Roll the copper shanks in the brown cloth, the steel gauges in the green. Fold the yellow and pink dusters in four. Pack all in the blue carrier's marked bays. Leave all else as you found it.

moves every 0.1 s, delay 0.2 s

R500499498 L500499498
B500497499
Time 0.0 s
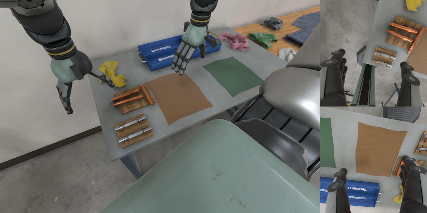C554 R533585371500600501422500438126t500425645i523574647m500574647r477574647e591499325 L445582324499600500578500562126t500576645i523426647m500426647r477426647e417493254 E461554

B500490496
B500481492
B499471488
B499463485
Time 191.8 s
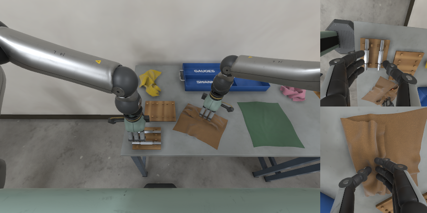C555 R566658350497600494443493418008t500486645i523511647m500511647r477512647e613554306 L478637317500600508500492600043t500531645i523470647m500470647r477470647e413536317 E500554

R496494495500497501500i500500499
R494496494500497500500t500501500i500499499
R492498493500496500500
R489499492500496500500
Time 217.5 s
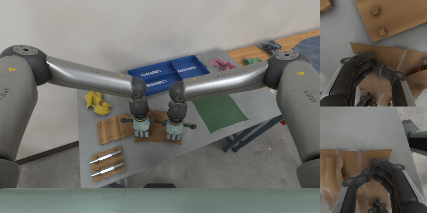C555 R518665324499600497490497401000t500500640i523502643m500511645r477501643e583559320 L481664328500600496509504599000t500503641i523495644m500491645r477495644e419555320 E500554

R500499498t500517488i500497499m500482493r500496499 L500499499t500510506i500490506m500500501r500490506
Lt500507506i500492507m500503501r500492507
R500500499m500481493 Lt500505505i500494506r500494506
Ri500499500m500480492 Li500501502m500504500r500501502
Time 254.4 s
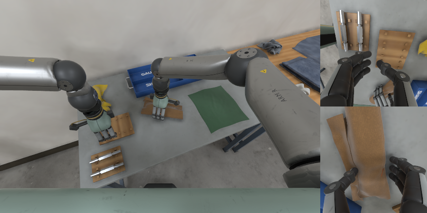C555 R504663360501600502471502404075t500453645i523546647m500546647r477546647e559558323 L446634314501600500464500593012t500516645i523486646m500486647r477486647e381537296 E500554

R502501501t500516499i500492500m500492500r500492500
R502500502t500521497i500488499m500488499r500489499
R502500502t500529493i500483498m500482498r500483498
R502500501t500524494i500484498m500483498r500484498
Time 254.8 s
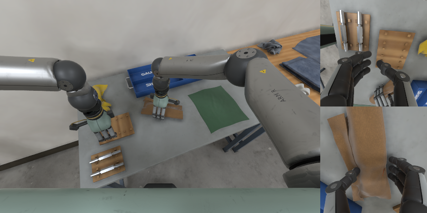C555 R504663361501600502471502404064t500461645i523542647m500542647r477542646e559558323 L446634314501600500464500593012t500516645i523486646m500486647r477486647e381537296 E500554

R502500501t500516497i500486499m500488499r500488499
R502500502t500509499i500490500m500491500r500492500
R502500503t500505500i500492500m500494500r500495500
R503500503t500505500i500493500m500495500
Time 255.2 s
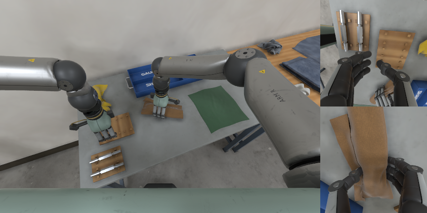C555 R504663362501600502471502404052t500467644i523538646m500537646r477536646e558558323 L446634314501600500464500593012t500516645i523486646m500486647r477486647e381537296 E500554

Rt500504500r500496500
Ri500494500m500496500r500497500
Rt500505499r500496500
Rt500511498i500491499m500493499r500494499
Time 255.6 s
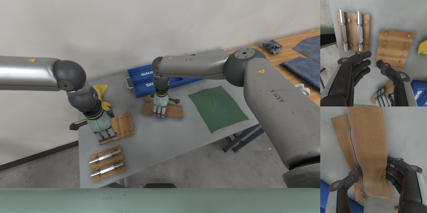C555 R505663363501600502471502404053t500465645i523538647m500536647r477535647e558558323 L446634314501600500464500593012t500516645i523486646m500486647r477486647e381537296 E500554

Rt500517495i500488498m500489498r500490498
Rt500526492i500483497m500484497r500485497
Rt500531489i500480496m500482496r500483496
R502500500t500533488i500479496m500480496r500481496
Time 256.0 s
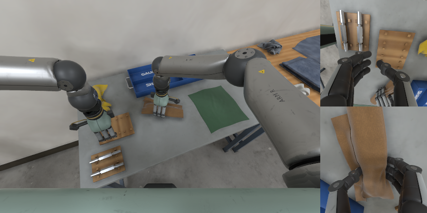C555 R505663363501600502471502404052t500466645i523537647m500536647r477535646e558558323 L446634314501600500464501593012t500516645i523486646m500486647r477486647e381537296 E500554

Rt500533488i500478496
hold
Rt500533488
hold
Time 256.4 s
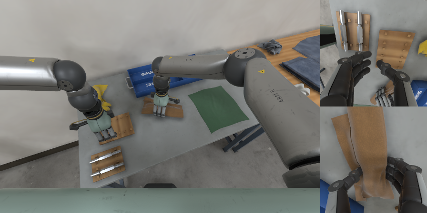C555 R505663363501600502471502404051t500466644i523537647m500535647r477534646e558558323 L446634314501600500464500593012t500516645i523486646m500486647r477486647e381537296 E500554

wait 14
R502499500
R502497500500501500500
R502494500
R501492499
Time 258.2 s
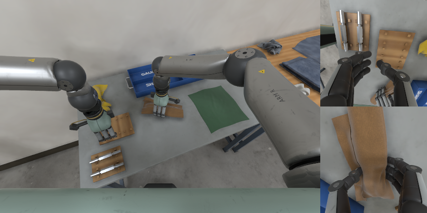C555 R505663363501600502471502404051t500466644i523537647m500535647r477534646e558558323 L446634314501600500464501593012t500516645i523486646m500486647r477486647e381537296 E500554

R501491499r500481496
R501493498t500533488i500479496m500481496r500481496
R502499498t500523491i500481496m500484497r500486497
R501497500t500515494i500483496m500487497r500486497
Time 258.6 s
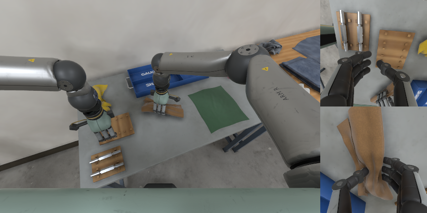C555 R505659363501600503470503405017t500487638i523525645m500521644r477520644e559556323 L446634314501600500464500593012t500516645i523486646m500486647r477486647e381537296 E500554

Rt500513496
Rt500510498i500486497m500490498r500489498
Rt500508498i500488497m500493498
Rt500505499i500490498m500495499r500494500
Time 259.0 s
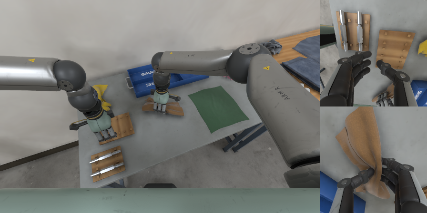C555 R505658363501600502470502404004t500493638i523519645m500514644r477516644e559556323 L446634314501600500464500593012t500516645i523486646m500486647r477486647e381537296 E500554

Rt500503500i500492498m500496500r500496500
Rt500500502i500494499m500498501r500498501
Rt500497503i500495500m500500501r500499501
Rt500496503i500496500r500499501
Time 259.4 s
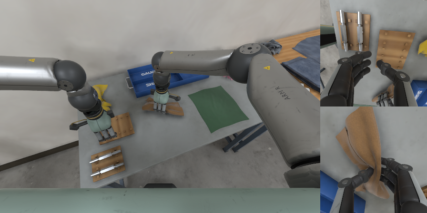C555 R505658364500600502471502404005t500491640i523519646m500514645r477515645e559555323 L446634314501600500464500593012t500516645i523486646m500486647r477486647e381537296 E500554

Rt500499501i500496500r500497500
Rt500501500i500496499m500498500r500497500
Rt500503499
Rt500504499i500496499m500497499r500497499
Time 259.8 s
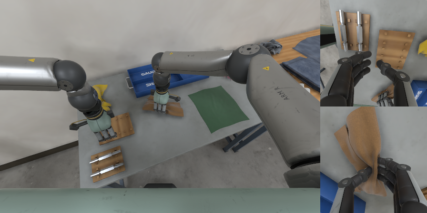C555 R505658363501600502470502404008t500488643i523515646m500514646r477514646e559556323 L446634314501600500464501593012t500516645i523486646m500486647r477486647e381537296 E500554

Rt500504499i500495499m500497499r500497499
Rt500504499m500497499r500497499
Rt500505498i500494498m500497499r500497499
Rt500501500i500496499m500499500r500499500
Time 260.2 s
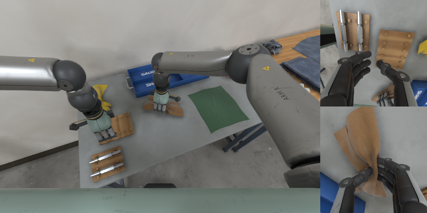C555 R505658363501600502471502404002t500491642i523514646m500511645r477511645e559556323 L446634314501600500464500593012t500516645i523486646m500486647r477486647e381537296 E500554

Rt500499501i500497500m500500501r500500501
Ri500498500r500501501
hold
Ri500497499m500499500r500499500
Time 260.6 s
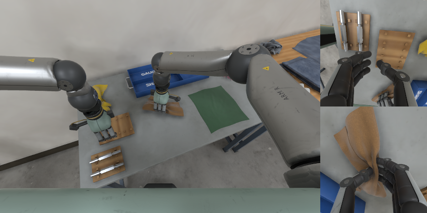C555 R505658363501600502470502404001t500492643i523513646m500511646r477510646e559556323 L446634314501600500464500593012t500516645i523486646m500486647r477486647e381537296 E500554

Rt500501500
Rm500499500
hold
Rm500499500
hold
Rt500499501r500501500
Rt500496501i500499500m500501500r500503500
R501500499501499500500t500492502i500502501m500505501r500506501
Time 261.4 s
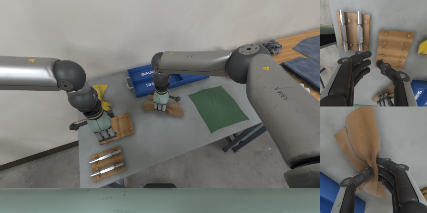C555 R505658363501600502470502404001t500492643i523512646m500510646r477509646e559556323 L446634314501600500464500593012t500516645i523486646m500486647r477486647e381537296 E500554

Rt500494502i500501501m500503501r500503501
Rt500491501i500504500m500505500r500505500
Rt500490501i500505500m500504500r500504500
Rt500489501r500504500
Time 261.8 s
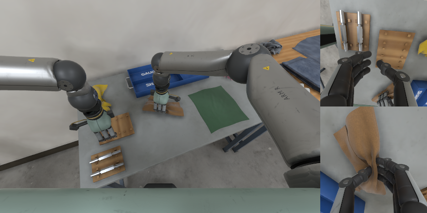C555 R505658363501600503471503404007t500488644i523514647m500513647r477513646e559556323 L446634314501600500464500593012t500516645i523486646m500486647r477486647e381537296 E500554

Rt500491501i500502500
Rt500495501m500501500
Rt500499500i500502500m500503500r500503500
Rt500501500m500503500
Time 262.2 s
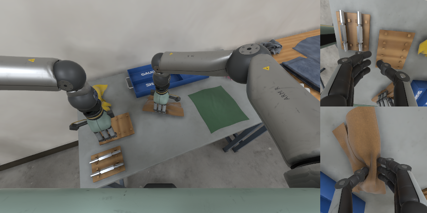C555 R505659363501600503471503404021t500478645i523518647m500517647r477517646e559556323 L446634314501600500464501593012t500516645i523486646m500486647r477486647e381537296 E500554

Rt500501500i500503500m500503500r500503500
R501500499t500499500i500504500m500504500r500504500
Ri500503500
hold
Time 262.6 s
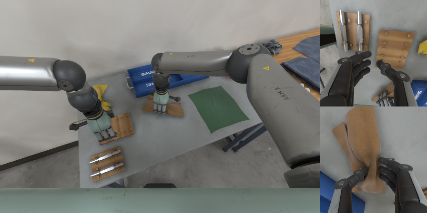C555 R505659363501600503471503404025t500477645i523520647m500520647r477520646e559556323 L446634314501600500464500593012t500516645i523486646m500486647r477486647e381537296 E500554

hold
Rt500496500i500503500m500503500r500503500
R501500499t500495500
hold
Rt500496500
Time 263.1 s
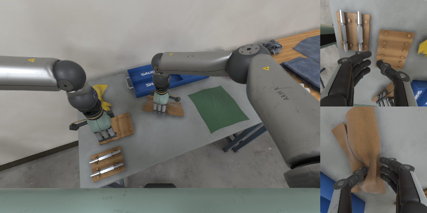C555 R505659363501600503471503404031t500475645i523524647m500524647r477524646e559556323 L446634314501600500464500593012t500516645i523486646m500486647r477486647e381537296 E500554

hold
Rt500496500i500501500m500502500r500501500
Rt500495500i500503500m500503500r500503500
Rt500495500r500502500
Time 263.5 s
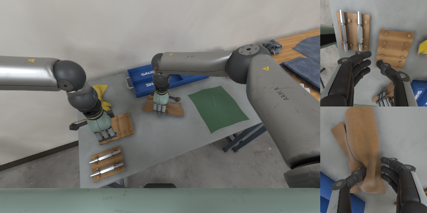C555 R505659363501600503471503404035t500472645i523525647m500525647r477525646e559556323 L446634314501600500464500593012t500516645i523486646m500486647r477486647e381537296 E500554

hold
Rt500496500i500502500m500502500r500502500
Rt500495500i500503500m500503500r500503500
hold
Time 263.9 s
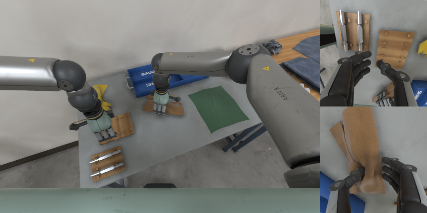C555 R505659363501600503471503404041t500469645i523528647m500528647r477528647e559556323 L446634314501600500464501593012t500516645i523486646m500486647r477486647e381537296 E500554

Rt500493500i500504500m500504500r500504500
hold
hold
Rt500495501i500503500m500503500r500503500
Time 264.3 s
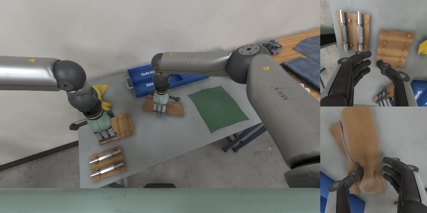C555 R505659363501600503471503404049t500464644i523532647m500531647r477531647e559556323 L446634314501600500464500593012t500516645i523486646m500486647r477486647e381537296 E500554

Rm500503500r500503500
Rt500496501i500503500m500503500r500503500
Rt500495500i500504500m500504500r500504500
Rt500496500
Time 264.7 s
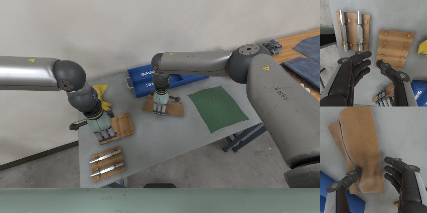C555 R505659363501600503471503404057t500460645i523534647m500534647r477534647e559556323 L446634314501600500464500593012t500516645i523486646m500486647r477486647e381537296 E500554

Rt500495500i500505500m500505500r500505500
Rt500496500
hold
Rt500497500i500503500m500503500r500503500
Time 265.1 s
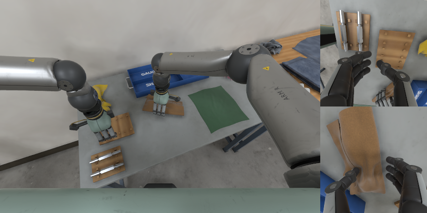C555 R505659363501600503471503404065t500456645i523539647m500539647r477538647e559556323 L446634314501600500464501593012t500516645i523486646m500486647r477486647e381537296 E500554

Rt500497500i500503500m500503500r500503500
Rt500498500
R501496499t500499500
R501492499t500501500
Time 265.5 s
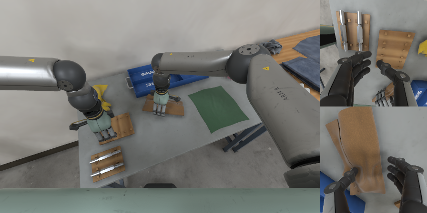C555 R505659363501600503471503404072t500453645i523542647m500542647r477542647e559556323 L446634314501600500464501593012t500516645i523486646m500486647r477486647e381537296 E500554

R501488499t500502500
R502486498t500503500
R502487499
R501490499
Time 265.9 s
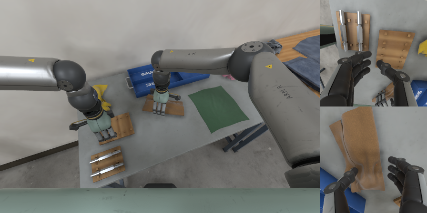C555 R505655363501600503471503404072t500453645i523543647m500543647r477542647e560554323 L446634314501600500464501593012t500516645i523486646m500486647r477486647e381537296 E500554

R501494499
hold
R501499499
hold
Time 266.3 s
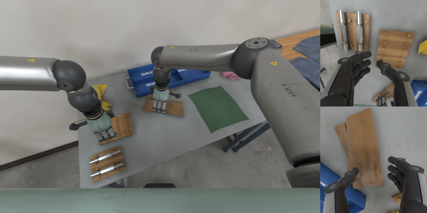C555 R505652363501600503471503404070t500455645i523543647m500543647r477542647e561552323 L446634314501600500464500593012t500516645i523486646m500486647r477486647e381537296 E500554

Ri500501500r500501500
Rt500496502i500510500m500505501r500509501
Rt500486503i500523499m500515502r500526500
Rt500476502i500538495m500525501r500547490
Rt500474499i500544487m500525499r500547484
Ri500537483m500517497r500528488
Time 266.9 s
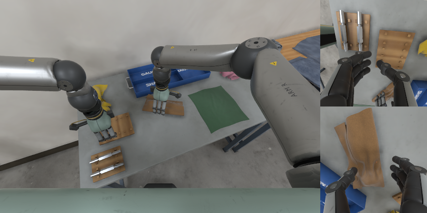C555 R505652363501600503471503404087t500447647i523558647m500552649r477559648e561552323 L446634314501600500464501593012t500516645i523486646m500486647r477486647e381537296 E500554

Rt500489497i500521487m500508498r500514491
Rt500496498i500510492r500508494
hold
Rt500501499m500498500
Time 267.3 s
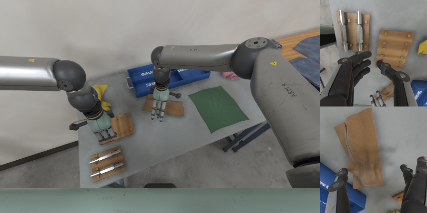C555 R505652363501600503471503404126t500425646i523600632m500573647r477597633e561552323 L446634314501600500464501593012t500516645i523486646m500486647r477486647e381537296 E500554

R501499499500499500500t500502501m500496502
R501499500500497500500t500509503i500497503m500485504r500498501
R501499501500495500500t500503500i500501500m500498500r500500499
R501498502500492500500t500502501i500501500m500498501r500500499
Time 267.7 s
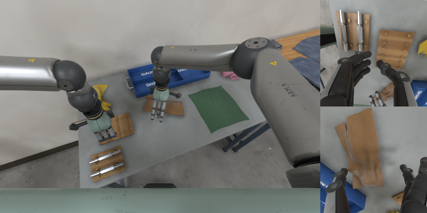C555 R505652363501600503473503404126t500426645i523602629m500571648r477602629e560552323 L446634314501600500464501593012t500516645i523486646m500486647r477486647e381537296 E500554

R502498503500490501500t500513503i500498501m500482503r500498502
R502498504500488501500t500500499i500500499m500502498r500501499
R502498505499486500500t500500498m500504497
R502498506499485500500t500498497i500502498m500508496
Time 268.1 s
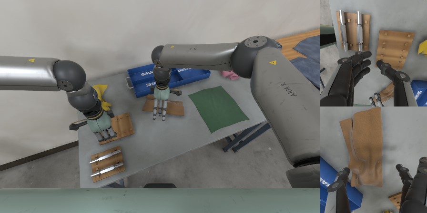C555 R505652365500600503485503401106t500434648i523600631m500558651r477601630e560551323 L446634314501600500464501593012t500516645i523486646m500486647r477486647e381537296 E500554

R501498506500484500500t500501498m500501498
R502498506500483500500t500504499i500501500m500497499r500501500
R502498506499482500500t500506499m500496499
R503498506500482500500m500496500
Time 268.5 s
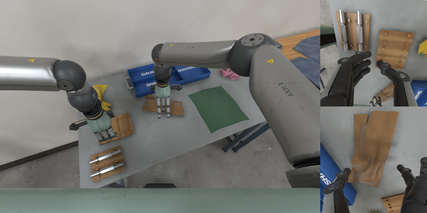C555 R505651368500600502509502400112t500434645i523602629m500564647r477602629e558549323 L446634314501600500464501593012t500516645i523486646m500486647r477486647e381537296 E500554

R502498506500482500500m500495500
R502498506499483500500t500503500m500495500
R502498505499484500500t500506500m500495500
R502499504500484500500t500504500m500495500
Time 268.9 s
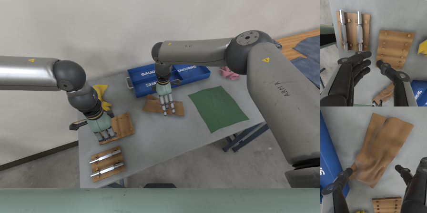C555 R506651371500600501536501407102t500439645i523603629m500559647r477603629e555548323 L446634314501600500464500593012t500516645i523486646m500486647r477486647e381537296 E500554

R502500504500485500500t500506500m500495500
R502500504500485500500t500503500m500495500
R502500504500484501500t500506500m500495500
R502500505500483501500t500508500m500495500
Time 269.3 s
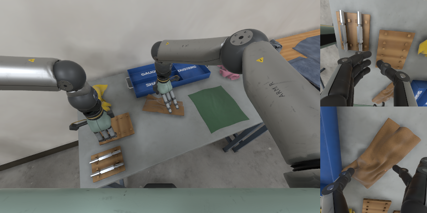C555 R506651374500600500557500418091t500444645i523603629m500553646r477603629e552547323 L446634314501600500464500593012t500516645i523486646m500486647r477486647e381537296 E500554

R503501505501482500500t500508500m500495500
R502502504501481500500t500508500m500495500
R503503504500481500500t500506500m500495500e492508498
R502503504500481500500t500506500m500495500e493513499
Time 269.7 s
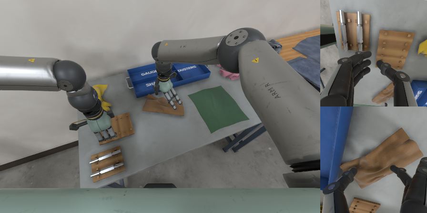C555 R507652376500600500577500436078t500451645i523603629m500547646r477603629e550546322 L446634314501600500464501593012t500516645i523486646m500486647r477486647e381537296 E500554

R502503504500482500500t500505500m500495500
R503502504500483500500t500501500m500495500
R502502503500485500500t500503500m500495500e492509499
R501502502500486501500t500505500m500495500
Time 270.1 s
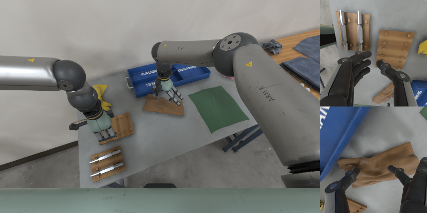C555 R507653379500600500592500460067t500457645i523603629m500542646r477603629e547549322 L446634314501600500464501593012t500516645i523486646m500486647r477486647e381537296 E500554

R502502501500488501500m500495500
R503501502500490500500t500505500m500495500e492508498
R502501501500494500500t500505500m500495500
R501501499501497500500t500505500m500496500
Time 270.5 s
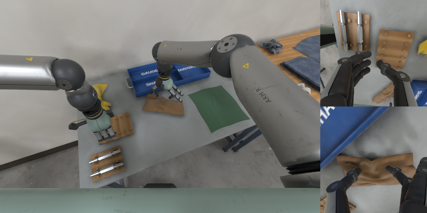C555 R508653380500600500598500480057t500461645i523603629m500536646r477603629e546549322 L446633314501600500464500593012t500516645i523486646m500486647r477486647e381537295 E500554

R501500498501498500500t500502500m500498500
Rt500508499i500498502m500488498r500498502
Rt500501500i500499500m500499500r500499500
Rt500504499m500495499
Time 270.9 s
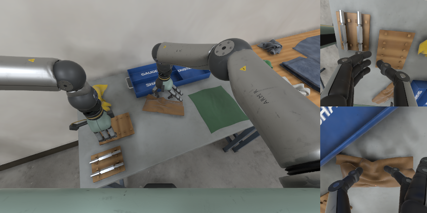C555 R508655381500600500599500485049t500465645i523603629m500532646r477603629e545552322 L446634314501600500464501593012t500516645i523486646m500486647r477486647e381537296 E500554

Rt500499500i500502498m500504501r500502498
Ri500502498r500502498
R502501499
R502503499i500504496m500502500r500504496
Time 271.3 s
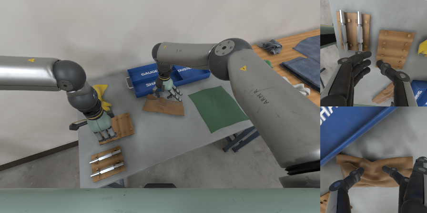C555 R508655381500600500599500485042t500468644i523599632m500528646r477599632e545551322 L446634314501600500464501593012t500516645i523486646m500486647r477486647e381537296 E500554

R501505499i500503498r500503498
R501508499
R501508499i500504497r500504496e491516498
R501507499500500500500i500502498r500502498e491517497
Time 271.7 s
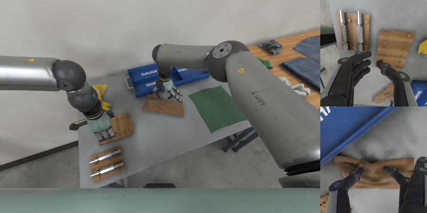C555 R508657381500600500599500485046t500467644i523600631m500531646r477600632e545553321 L446634314501600500464500593012t500516645i523486646m500486647r477486647e381537296 E500554

R501504498
Ri500501499
R502499498500500500500
R502499498
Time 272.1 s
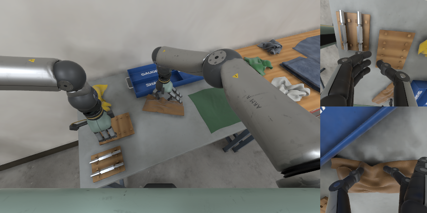C555 R508660381500600500599500485046t500467644i523600631m500531646r477602629e543558321 L446634314501600500464501593012t500516645i523486646m500486647r477486647e381537296 E500554

hold
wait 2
R501500498
R501501498
R502502498
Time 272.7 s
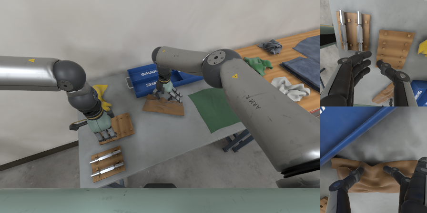C555 R508660381500600500599500485046t500467644i523601630m500531646r477602629e543558321 L446634314501600500464501593012t500516645i523486646m500486647r477486647e381537296 E500554

R502503498
R501504498
R501504498
R501503497
